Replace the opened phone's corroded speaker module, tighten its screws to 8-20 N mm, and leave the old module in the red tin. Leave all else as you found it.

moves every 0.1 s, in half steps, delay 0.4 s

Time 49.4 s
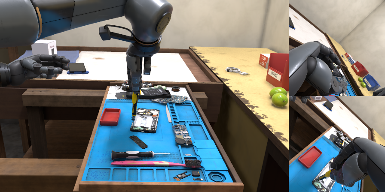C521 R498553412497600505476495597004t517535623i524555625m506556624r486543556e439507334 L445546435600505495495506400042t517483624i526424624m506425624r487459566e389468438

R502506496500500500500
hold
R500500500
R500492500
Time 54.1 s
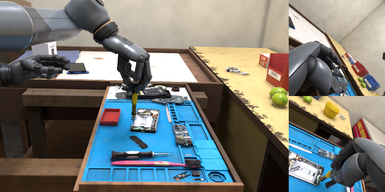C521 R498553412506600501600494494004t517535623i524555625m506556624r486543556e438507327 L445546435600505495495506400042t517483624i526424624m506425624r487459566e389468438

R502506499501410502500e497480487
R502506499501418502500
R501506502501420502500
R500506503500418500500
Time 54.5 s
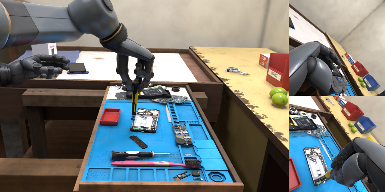C521 R498553412503600504574495567004t517535623i524555625m506556624r486543556e436503314 L445546435600505495495506400042t517483624i526424624m506425624r487459566e389468438

R500504503500418500500e507534561
R498504501501420502500e509540585
R500504500501420502500
R497504500500438500500
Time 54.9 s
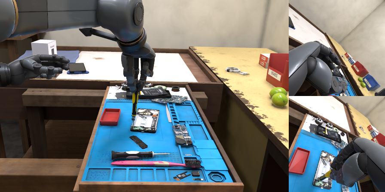C521 R498553413500600505523495597004t517535623i524555625m506556624r486543556e438503319 L445546435600505495495506400042t517483624i526424624m506425624r487459566e389468438

R496504501500468500500
hold
R500504497
hold
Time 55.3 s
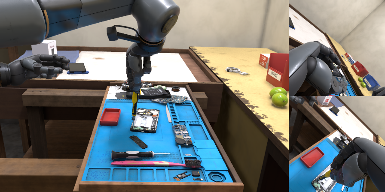C521 R498553413497600505469494595004t517535623i524555625m506556624r486543556e438507337 L445546435600505495495506400042t517483624i526424624m506425624r487459566e389468438

hold
R501500502
R502492499498502501500
R504490499498526501500t501509497 L500500500
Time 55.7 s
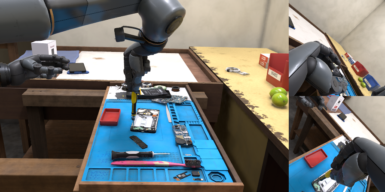C521 R497553413497600505466494594004t517535623i524555625m506556624r486543556e438507339 L445546435600505495495506400042t517483624i526424624m506425624r487459566e389468438

R504492499499556498500t500506498i500496499m500496498
R500498497499576498500t500508497e495500394
R499498498502582499500t501509497i500495498m500495498
R500500500503586500500t501511497
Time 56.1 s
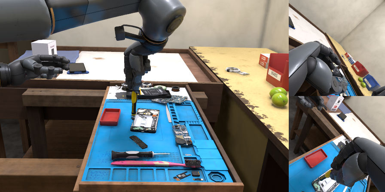C521 R498552413496600504473495596004t517535623i524555625m506556624r486543556e439507337 L445546435600505495495506400042t517483624i526424624m506425624r487459566e389468438

R500500500503586500500i500495498
R499500498503586500500e491502466
R499500498502588499500m500494497
R500500500502596499500
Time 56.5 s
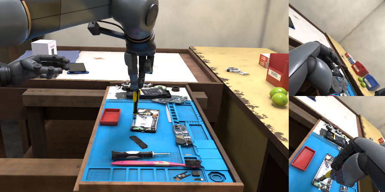C521 R499552412500600505531496595004t516535623i524555624m506556624r486543556e437506318 L445546435600505495495506400042t517483624i526424624m506425624r487459566e389468438

R500500500500606500500
R499500498500612500500
R499498498500614500500e511510585
R497498500499614498500
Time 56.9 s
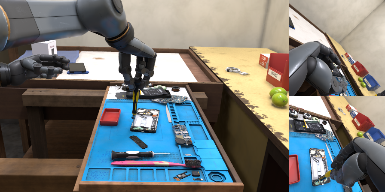C521 R499552412503600504583495556004t517535623i524555625m506556624r486543556e436507315 L445546435600505495495506400042t517483624i526424624m506425624r487459566e389468438

R496498501499612498500
R494500499497580500500e495502588
R496498498497536500500
hold
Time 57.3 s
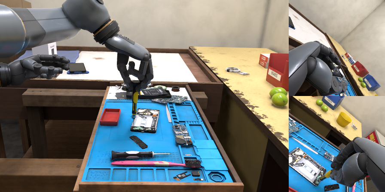C521 R498552412506600502597495477004t517535623i524555625m506556624r486543556e438510331 L445546435600505495495506400042t517483624i526424624m506425624r487459566e389468438

R499500496498502501500
R500500500
hold
hold
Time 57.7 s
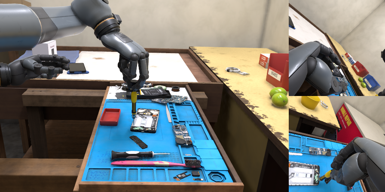C521 R498552411506600499583494445004t517535623i524555625m506556624r486543556e438510342 L445546435600505495495506400042t517483624i526424624m506425624r487459566e389468438

R498500501
R497502502
R497504502
hold
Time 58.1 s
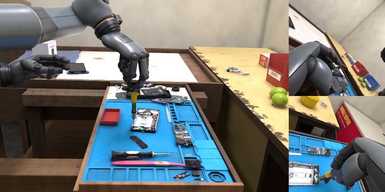C521 R498552411506600498583494444004t517535623i524555625m506556624r486543556e438510343 L445546435600505495495506400042t517483624i526424624m506425624r487459566e389468438

hold
hold
R502498499
hold
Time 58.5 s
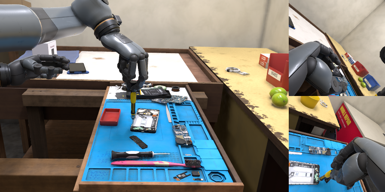C521 R497552412506600498583494444004t517535623i524555625m506556624r486543556e438510343 L445546435600505495495506400042t517483624i526424624m506425624r487459566e389468438

R500500497
hold
hold
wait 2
R500502500
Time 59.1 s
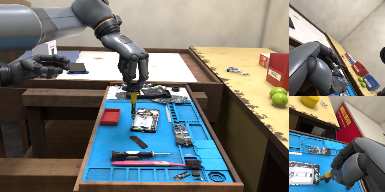C521 R498552411506600498583494444004t517535623i524555625m506556624r486543556e438510343 L445546435600505495495506400042t517483624i526424624m506425624r487459566e389468438

R500506500
R500508500
hold
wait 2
R501506502501454502500
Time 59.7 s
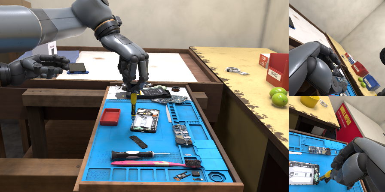C521 R498553411506600498583494444004t517535623i524555625m506556624r486543556e438511343 L445546435600505495495506400042t517483624i526424624m506425624r487459566e389468438

R503506500501406502500e506492398
R502506496500388500500
R502506496500386500500
R502506499498386501500e486488412
R501506502500388500500
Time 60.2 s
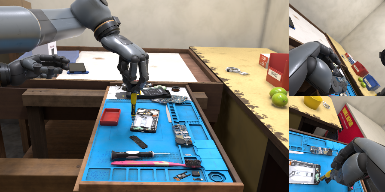C521 R498553412506600500593495464004t517535623i524555625m506556624r486543556e438510333 L445546435600505495495505400042t517483624i526424624m506425624r487459566e389468438

R500506503501398502500e493472462
R503506500501408502500
R503506500501414502500
R503506500500416500500
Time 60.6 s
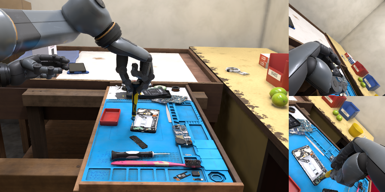C521 R498553412504600503589495545004t517535623i524555625m506556624r486543556e436507315 L445546435600505495495506400042t517483624i526424624m506425624r487459566e389468438

R501506502500416500500
R500506503501418502500
R498504501501420502500
R498504501498422501500
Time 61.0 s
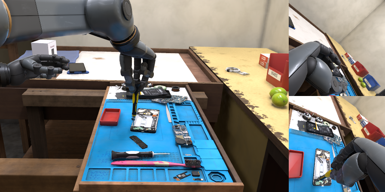C521 R499553412501600505542495591004t517535623i524555625m506556624r486543556e437504316 L445546435600505495495506400042t517483624i526424624m506425624r487459566e388468438

R497504502498442501500
R497504502500472500500
R499504498500492500500
hold
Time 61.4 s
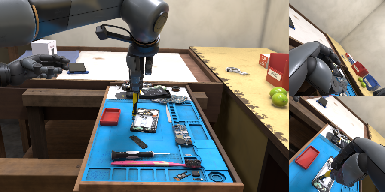C521 R499553412498600505485494599004t517535623i524555625m506556624r486543556e439507334 L445546435600505495495506400042t517483624i526424624m506425624r487459566e388468438

R500504497 L502500499
R499500498
R500494500
R503490500500520500500
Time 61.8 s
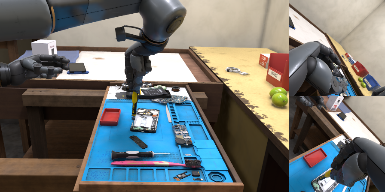C521 R498553413497600505466494594004t517535623i524555625m506556624r486543556e439506340 L445546435600505495495506400042t517483624i526424624m506425624r487459566e388468438

R503492500500552500500
R501498494500572500500
R499500496500580500500
R500500497502582499500e489478422 L498500501
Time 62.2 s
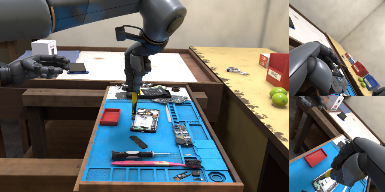C521 R498552413497600505467495594004t517535623i524555625m506556624r486543556e439506337 L445546435600505495495506400042t517483624i526424624m506425624r487459566e388468438

R499500498502582499500
R497500500503582500500e491492463 Le500500500
R497498500503584500500
R499502498503588500500
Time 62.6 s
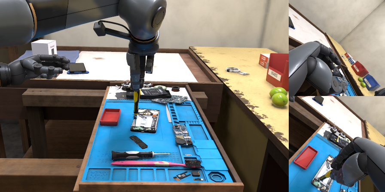C521 R499552412499600505520496598004t517535623i524555625m506556624r486543556e437505318 L445546434600505495495506400042t517483624i526424624m506425624r487459566e388468438

R499500498500600500500
R497500500500610500500
R498498501502614499500
R497498502500614500500
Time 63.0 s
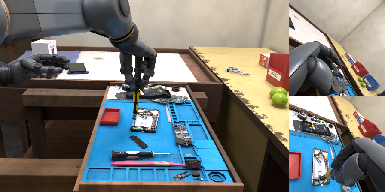C521 R499552411503600505573495569004t517535623i524555625m506556624r486543556e436504313 L445546435600505495495506400042t517483624i526424624m506425624r487459566e388468438

R494498502497614500500e504508614
R494498502497596500500
R496498501497554500500
R497500500
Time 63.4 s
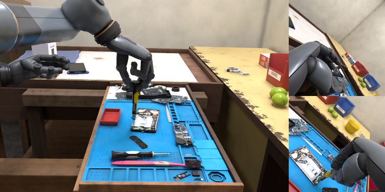C521 R498552411505600503600495496004t517535623i524555625m506556624r486543556e439508328 L445546435600505495495506400042t517483624i526424624m506425624r487459566e388468438

R499500496
R500500497 L500498497
hold
R500500503500500500500
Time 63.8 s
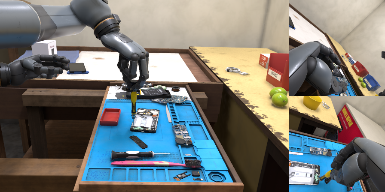C521 R498552412506600498583494445004t517535623i524555625m506556624r486543556e438508342 L445546435600505495495506400042t517483624i526424624m506425624r487459566e388468438

R500500503 L498500501
R500498503
L500500500
hold
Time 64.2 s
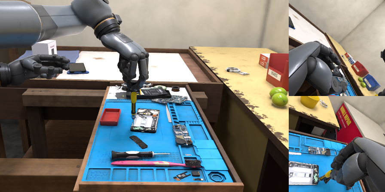C521 R498552411506600498583494445004t517535623i524555625m506556624r486543556e438508342 L445546435600505495495506400042t517483624i526424624m506425624r487459566e388468438

hold
R499502498
R499504498
hold
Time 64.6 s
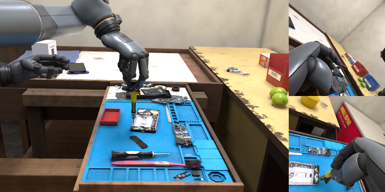C521 R498552412506600498583494444004t517535623i524555625m506556624r486543556e438508342 L445546435600505495495506400042t517483624i526424624m506425624r487459566e388468438

hold
hold
hold
hold
R499500498
